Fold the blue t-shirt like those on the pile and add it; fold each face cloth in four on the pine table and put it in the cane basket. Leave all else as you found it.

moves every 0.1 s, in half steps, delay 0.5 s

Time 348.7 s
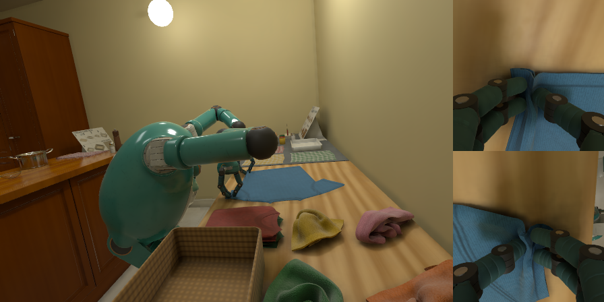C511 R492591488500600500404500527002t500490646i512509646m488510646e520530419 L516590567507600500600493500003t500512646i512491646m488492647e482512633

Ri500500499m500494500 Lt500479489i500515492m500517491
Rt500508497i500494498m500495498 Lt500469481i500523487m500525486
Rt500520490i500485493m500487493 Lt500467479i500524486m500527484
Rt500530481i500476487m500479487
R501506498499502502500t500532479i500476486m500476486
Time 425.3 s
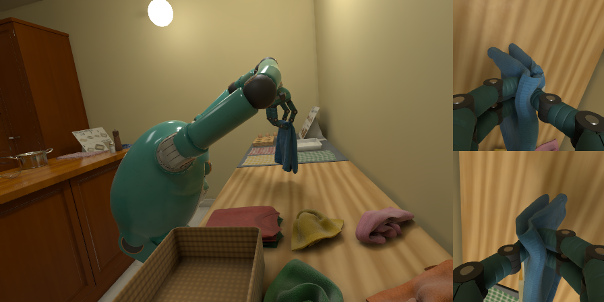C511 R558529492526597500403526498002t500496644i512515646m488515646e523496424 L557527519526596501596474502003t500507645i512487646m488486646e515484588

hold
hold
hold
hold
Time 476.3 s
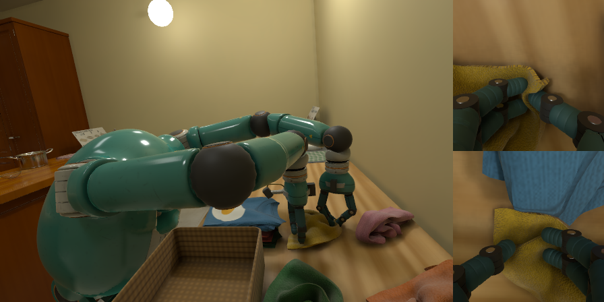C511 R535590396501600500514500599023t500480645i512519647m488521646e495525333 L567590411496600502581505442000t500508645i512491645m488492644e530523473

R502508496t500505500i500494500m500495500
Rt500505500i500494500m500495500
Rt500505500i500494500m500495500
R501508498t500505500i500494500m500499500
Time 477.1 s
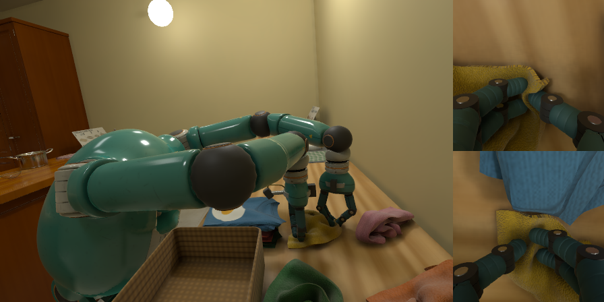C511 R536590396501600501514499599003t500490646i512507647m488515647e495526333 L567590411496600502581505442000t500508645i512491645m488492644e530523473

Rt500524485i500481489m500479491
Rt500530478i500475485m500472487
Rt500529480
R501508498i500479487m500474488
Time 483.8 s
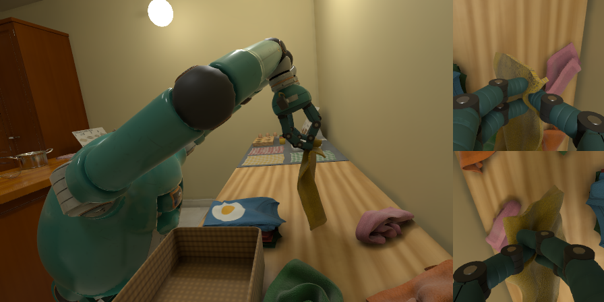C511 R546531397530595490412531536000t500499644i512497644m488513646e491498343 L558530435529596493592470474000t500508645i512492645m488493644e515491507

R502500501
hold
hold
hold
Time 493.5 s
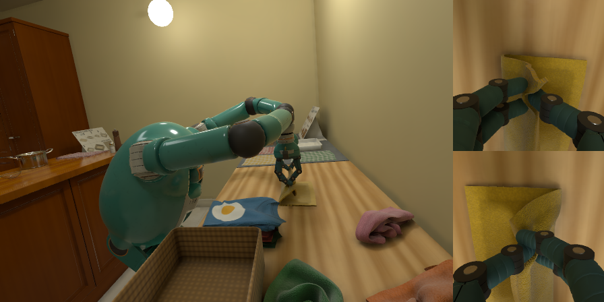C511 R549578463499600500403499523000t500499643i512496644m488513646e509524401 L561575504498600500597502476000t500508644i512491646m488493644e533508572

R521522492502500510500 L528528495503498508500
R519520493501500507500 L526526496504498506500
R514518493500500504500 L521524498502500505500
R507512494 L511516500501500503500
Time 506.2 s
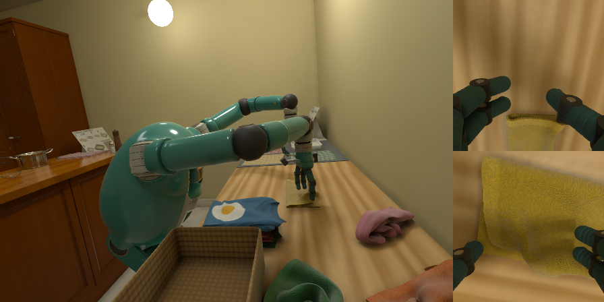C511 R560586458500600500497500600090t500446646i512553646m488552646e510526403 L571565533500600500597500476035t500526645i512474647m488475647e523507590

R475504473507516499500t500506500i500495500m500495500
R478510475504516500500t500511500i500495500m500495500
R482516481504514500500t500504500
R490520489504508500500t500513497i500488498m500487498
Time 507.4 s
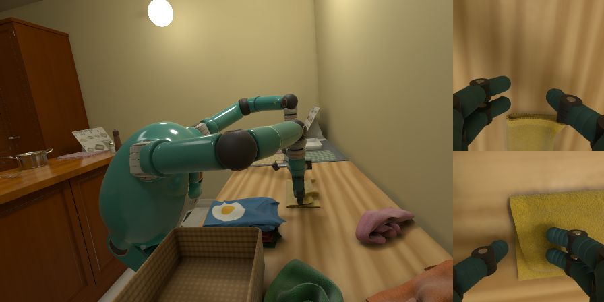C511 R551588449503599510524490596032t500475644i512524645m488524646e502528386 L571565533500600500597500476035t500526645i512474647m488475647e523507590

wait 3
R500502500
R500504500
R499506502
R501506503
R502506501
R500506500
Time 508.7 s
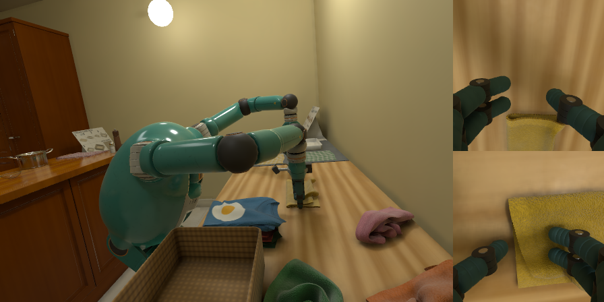C511 R551591449503599510524490597039t500471645i512528647m488527647e502529387 L571565533500600500597500476035t500526645i512474647m488475647e523507590

hold
hold
Rt500505500i500495500m500496500
hold
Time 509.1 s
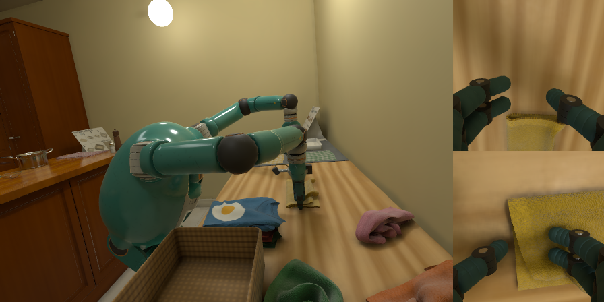C511 R551591449503599510525490596039t500471645i512528647m488527646e502529386 L571565533500600500597500476035t500526645i512474647m488475647e523507590

Ri500495500m500496500
Rt500505500i500495500m500496500
Rt500505500i500495500m500496500
Ri500495500m500496500
R499506497t500505500i500494500m500496500
Rt500505500m500496500
Rt500505500i500494499m500496500
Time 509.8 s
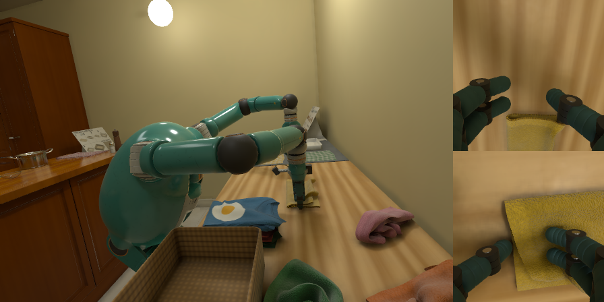C511 R551591449503599510525489596031t500476645i512524647m488525646e502529386 L571565533500600500597500476035t500526645i512474647m488475647e523507590

R499508497t500505500i500494499m500496500
Rt500505500i500494499m500496500
R499506497t500505500i500494500m500496500
Rt500505500m500496500
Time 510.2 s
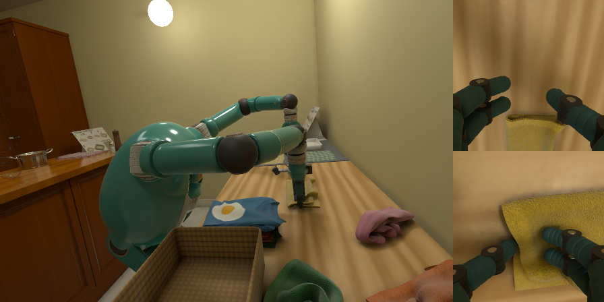C511 R551591449503599510525489596021t500482645i512520647m488522646e502529386 L571565533500600500597500476035t500526645i512474647m488475647e523507590

R499508497t500505500i500494500m500496500
R499508497t500505500i500493499m500496500
Rt500505500i500498499m500496500
Rt500506499m500495500
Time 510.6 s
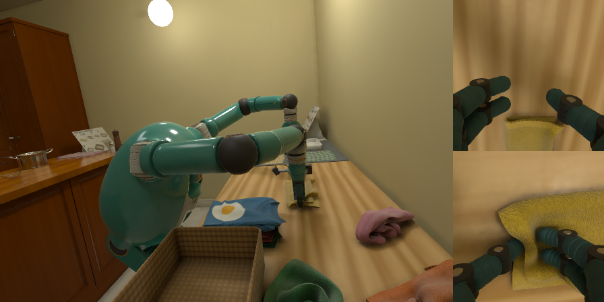C511 R551592450503599510525489596013t500487645i512516647m488519646e502529386 L571565533500600500597500476035t500526645i512474647m488475647e523507590

R499506497t500507499
R499506497t500503499i500497499m500499500
R499508497t500508496i500491498m500494498
Rt500514492i500486495m500489496
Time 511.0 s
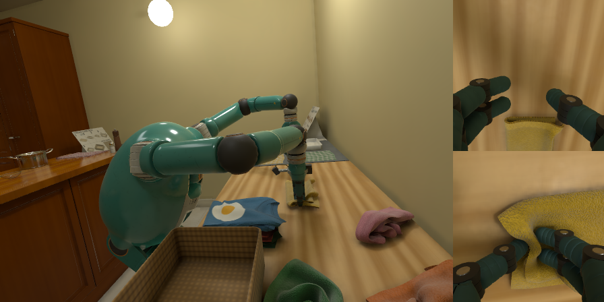C511 R551591450503599510525489596007t500491646i512514648m488517646e502529386 L571565533500600500597500476035t500526645i512474647m488475647e523507590

Rt500518490i500484494m500486495
R499506497
hold
hold
hold
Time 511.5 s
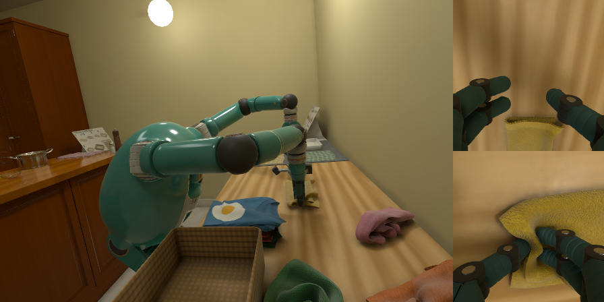C511 R551591449503599510525489596003t500495645i512515647m488515646e502529386 L571565533500600500597500476035t500526645i512474647m488475647e523507590

R499508497
hold
hold
R499506497
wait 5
R499508497
hold
hold
hold
hold
R501488503
R502476505
R501468512499498502500
R502462516
R504458521497500503500
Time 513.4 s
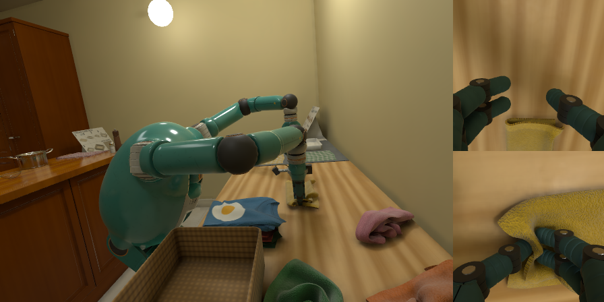C511 R551591449503599510525489596001t500496645i512514647m488514646e502529386 L571565533500600500597500476035t500526645i512474647m488475647e523507590

R506458527495500502500
R507460534493500501500
R508464536493500501500
R509472539495500502500
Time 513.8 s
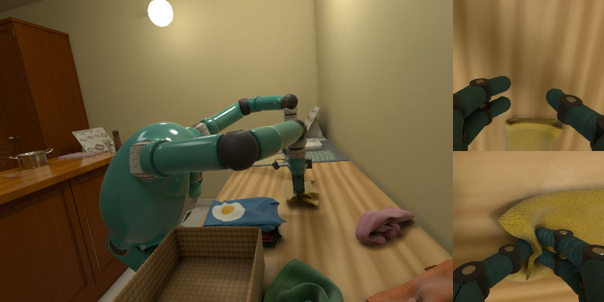C511 R552585452502599510524490596001t500496645i512514647m488513646e503526389 L571565533500600500597500476035t500526645i512474647m488475647e523507590

R511476540495500502500
R511480540495500502500e515480549
R510484542496500500500
R509488539496500500500
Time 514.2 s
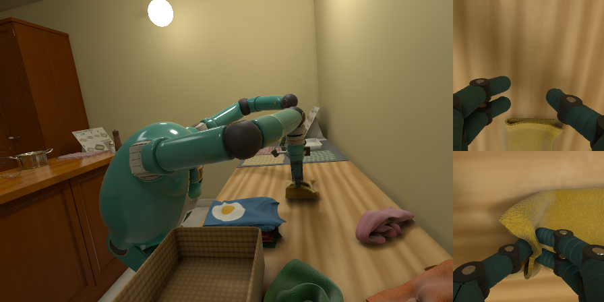C511 R553576458501600505525495597001t500496645i512514647m488513646e507522397 L571565533500600500597500476035t500526645i512474647m488475647e523507590

R507492534496500500500
R504494520
R501498507
hold
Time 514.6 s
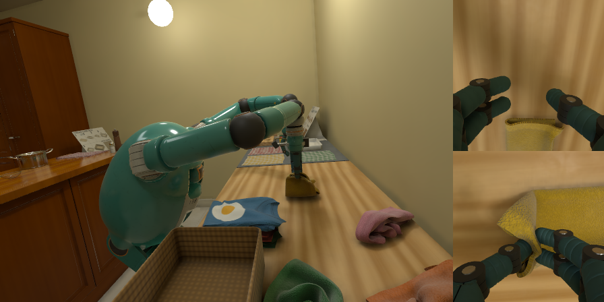C511 R555571467500600501525499597001t500496645i512514647m488513646e510518408 L571565533500600500597500476035t500526645i512474647m488475647e523507590

hold
hold
hold
hold
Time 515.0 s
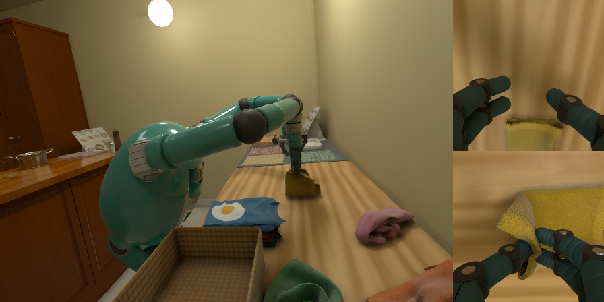C511 R556570472499600499525501597001t500496645i512514647m488513646e512517413 L571565533500600500597500476035t500526645i512474647m488475647e523507590

hold
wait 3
R505500513
R508502530497500501500
R511502540
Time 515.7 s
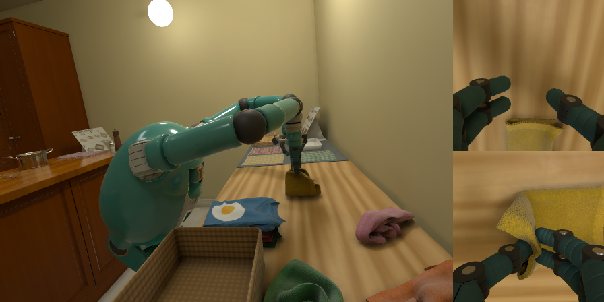C511 R556570472499600499525501597001t500496645i512514647m488513646e512517413 L571565533500600500597500476035t500526645i512474647m488475647e523507590

R512502541
R512504542498500499500
R512506542496500500500
R513514543496500500500
R513522543496500500500
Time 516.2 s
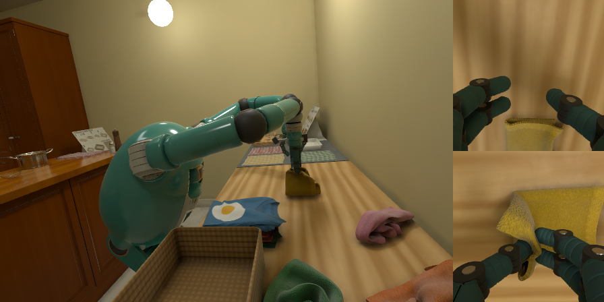C511 R558571477499600498525502597001t500496645i512514647m488513646e513518419 L571565533500600500597500476035t500526645i512474647m488475647e523507590

R511528540
R510530537497500501500
R510532531496500500500
R509532528
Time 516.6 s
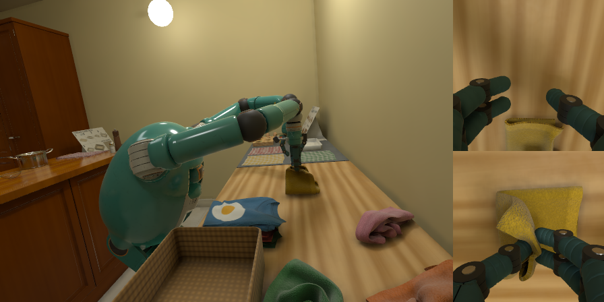C511 R561573488498600495525505597001t500496645i512513647m488513646e515519431 L571565533500600500597500476035t500526645i512474647m488475647e523507590

R509530524
R507528519498500499500
R504518511
hold
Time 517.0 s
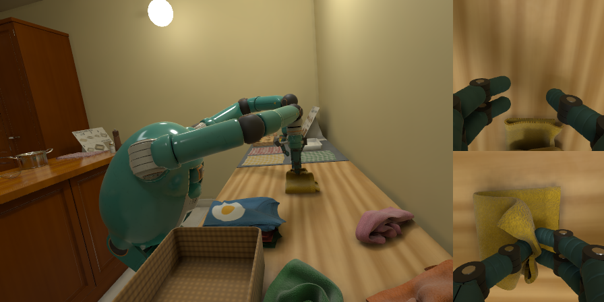C511 R563579494498600493525508597001t500496645i512513647m488513646e514523443 L571565533500600500597500476035t500526645i512474647m488475647e523507590

hold
hold
R497504497502500501500e502496490
R494510495504500500500e506496476
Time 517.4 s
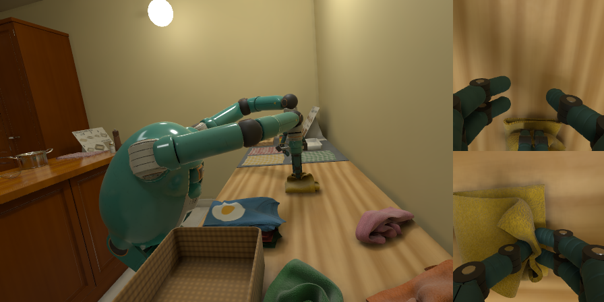C511 R564584499498600492525509597001t500496645i512513647m488513646e514526450 L571565533500600500597500476035t500526645i512474647m488475647e523507590

R494512493504502500500
R496510494504502500500
R497506497
hold
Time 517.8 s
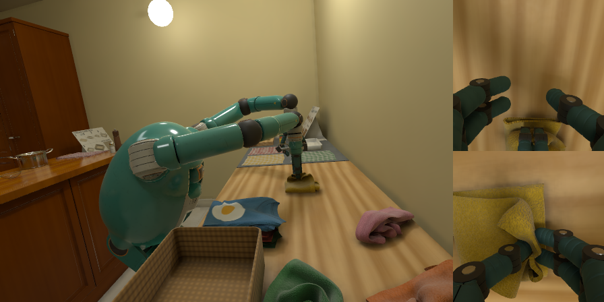C511 R564585498498600492524508597001t500496645i512513647m488513646e514526449 L571565533500600500597500476035t500526645i512474647m488475647e523507590

hold
hold
R501500503t500512493i500488495m500492497
Rt500499498i500498498m500500499
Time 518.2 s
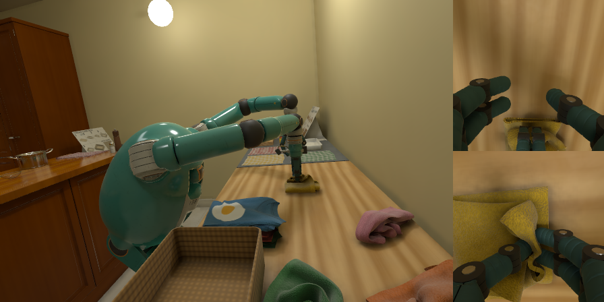C511 R563587497498600495525505597001t500496645i512513647m488513646e515527444 L571565533500600500597500476035t500526645i512474647m488475647e523508590

R502500505t500483500i500509499m500509500
R503502508t500478501i500513500m500513501
R502502510t500478501i500514501m500513502
R502500510t500489500i500507501m500507501
R502498510t500497500
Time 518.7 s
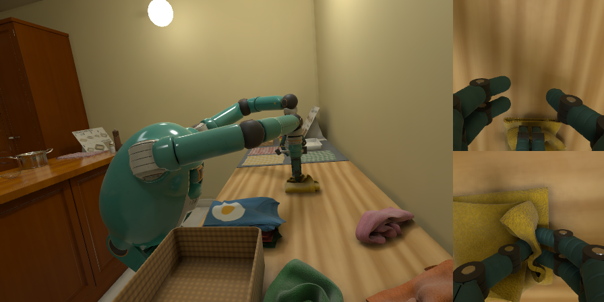C511 R563587498498600495525505597001t500495645i512513647m488513646e515527445 L571565533500600500597500476035t500526645i512474647m488475647e523508590

R503500512
R503502512
R503500512
R503500512
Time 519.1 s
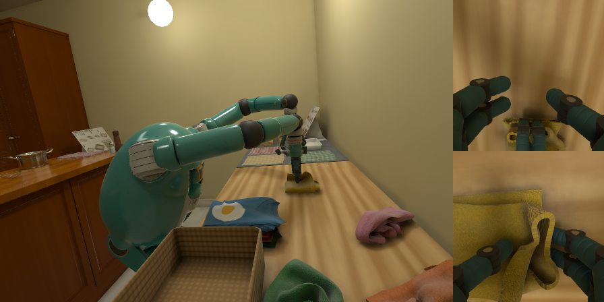C511 R564587499498600495525505597037t500472646i512526647m488526647e514527448 L571565533500600500597500476035t500526645i512474647m488475647e523508590

R502500514
hold
hold
hold
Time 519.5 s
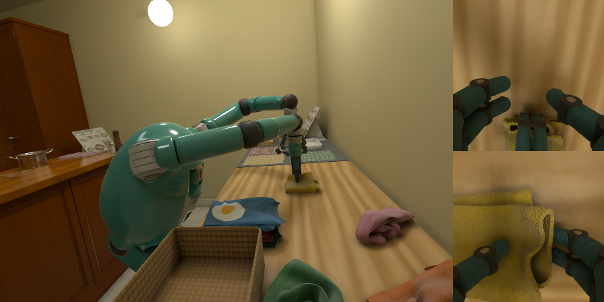C511 R564587502498600495525505597037t500473646i512527647m488526647e513528452 L571565533500600500597500476035t500526645i512474647m488475647e523508590

hold
hold
R500488500t500495500i500505500m500505500
R501474498t500492500i500507500m500508500
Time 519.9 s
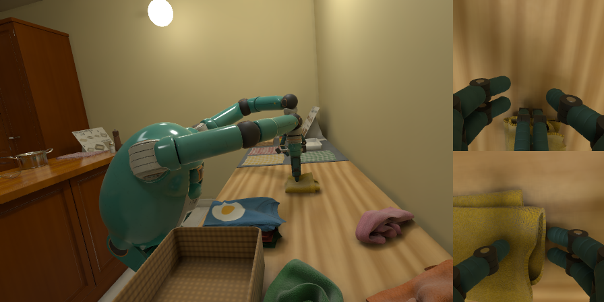C511 R565587504498600495525505597037t500473646i512527647m488526647e513528455 L571565533500600500597500476035t500526645i512474647m488475647e523508590

R500466496i500507500
R498466490503500499500
R496468480505498498500
R495472467507498499500
R494476454510500498500e509482416
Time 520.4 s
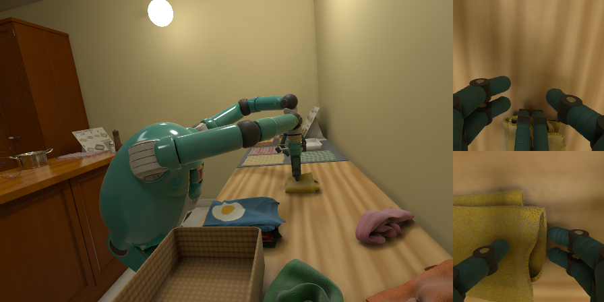C511 R565583504498600495525505597047t500467646i512531647m488531647e512526455 L571565533500600500597500476035t500526645i512474647m488475647e523508590

R494482445510500498500e505484410
R492490444510500498500
R492496448510500498500
R493504453512500497500
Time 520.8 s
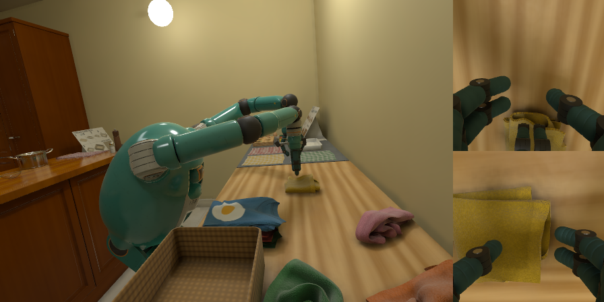C511 R564577499499600498525502597052t500465646i512534647m488534647e514523446 L571565533500600500597500476035t500526645i512474647m488475647e523508590

R495508458512500497500
R494512464510500498500
R494514473509500500500
R498508486
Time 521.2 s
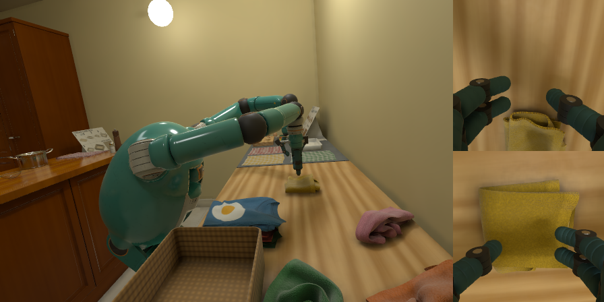C511 R563575488502600506525494597052t500465646i512534647m488534647e515521427 L571565533500600500597500476035t500526645i512474647m488475647e523507590

hold
R500500500
hold
R500502500501500498500
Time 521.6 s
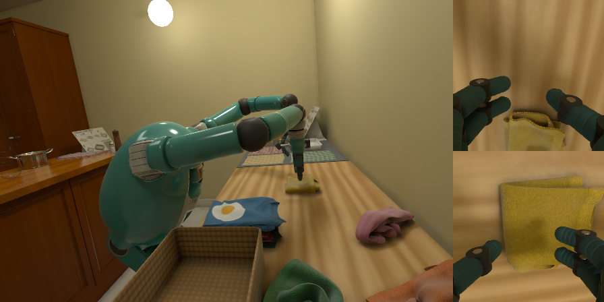C511 R561577480504599515524485596052t500465646i512534647m488534647e513524413 L571565533500600500597500476035t500526645i512474647m488475647e523507590

R500514500
R501526498500502500500
R499536497500504500500
R498540499500504500500e499514493
R498538499500504500500
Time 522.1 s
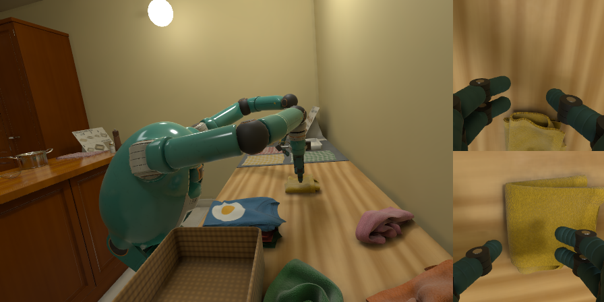C511 R561577480504599515524484596052t500465646i512534647m488534647e513524412 L571565533500600500597500476035t500526645i512474647m488475647e523507590

R499530497
R501516498
hold
R500500500
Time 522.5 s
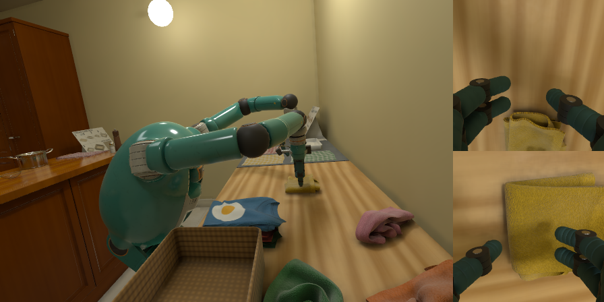C511 R561584479505599515526484595052t500465646i512534647m488534647e513528411 L571565533500600500597500476035t500526645i512474647m488475647e523507590

hold
hold
R500502500
R500504500
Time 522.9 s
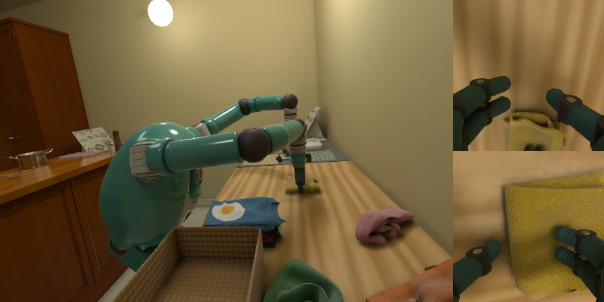C511 R561589479505599515527484595052t500465646i512534647m488534647e513530411 L571565533500600500597500476035t500526645i512474647m488475647e523507590

R500506500
R501506503
hold
R500504500
R500506500
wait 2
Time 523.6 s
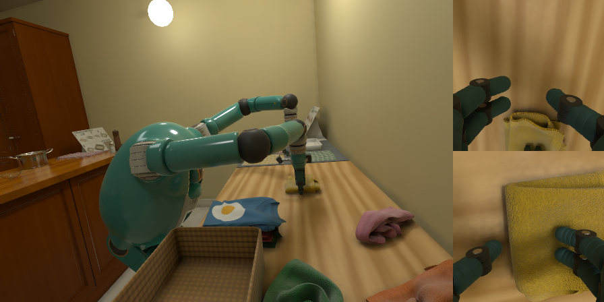C511 R561590479505599515527484595052t500465646i512534647m488534647e513530411 L571565533500600500597500476035t500526645i512474647m488475647e523507590

hold
Rt500505500i500495500m500495500
hold
Rt500505500i500495500m500495500
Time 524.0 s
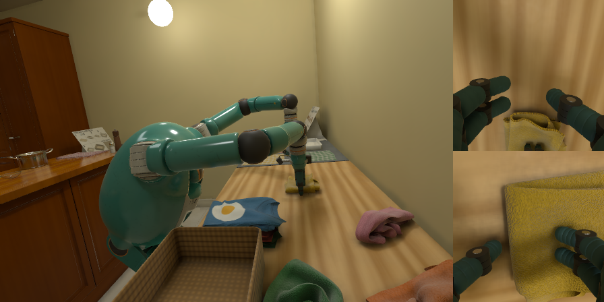C511 R561590479505599515527484595052t500465646i512534647m488534647e513531411 L571565533500600500597500476035t500526645i512474647m488475647e523507590

Rt500505500i500495500m500495500
Rt500505500i500495500m500495500
Rt500505500i500494500m500495500
Rt500505500i500494500m500494500
Rt500505500i500494500m500494500
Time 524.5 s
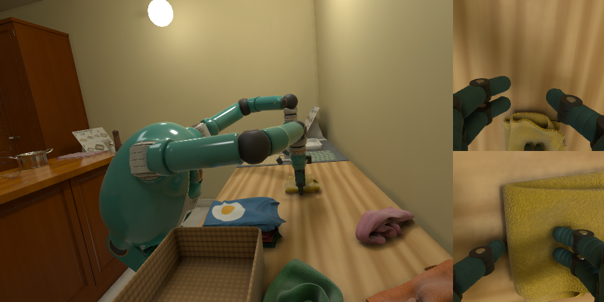C511 R561590479505599516527484595044t500469646i512531647m488531647e513531411 L571565533500600500597500476035t500526645i512474647m488475647e523507590

R501504498t500506500i500494500m500494500
Rt500506500i500494500m500494500
Rt500506500i500493500m500494500
Rt500506500i500493499m500493499
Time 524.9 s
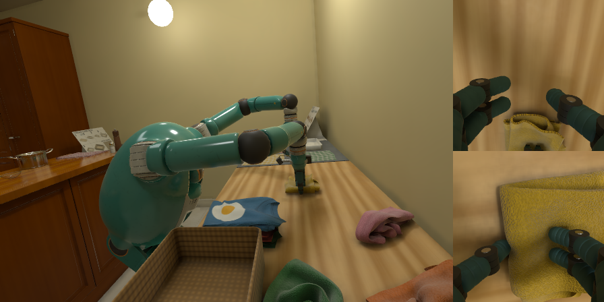C511 R561590479505599516527484595035t500475646i512526647m488527647e513531411 L571565533500600500597500476035t500526645i512474647m488475647e523507590

Rt500506500i500493499m500493499
Rt500506500i500493499m500493499
Rt500506499i500493499
Rt500506499i500493499m500494499
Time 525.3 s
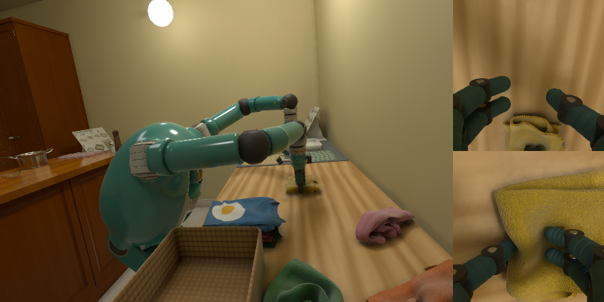C511 R561590479505599516527483595022t500482646i512521648m488522647e513531411 L571565533500600500597500476035t500526645i512474647m488475647e523507590

R499504497t500507499i500493499m500494499
Ri500498499
Rt500507497i500493498m500494498
Rt500513494i500488496m500489497
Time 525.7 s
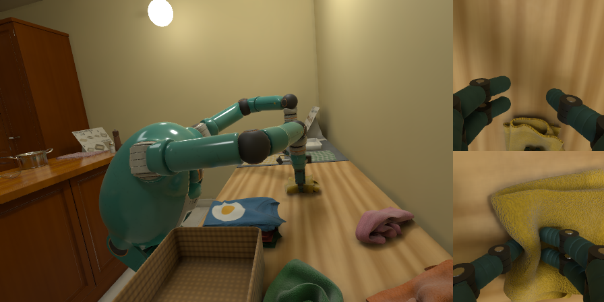C511 R561590480505599516527483595014t500487646i512518647m488519647e513531411 L571565533500600500597500476035t500526645i512474647m488475647e523507590

Rt500518491i500483494m500485495
hold
R501504498t500516492
hold
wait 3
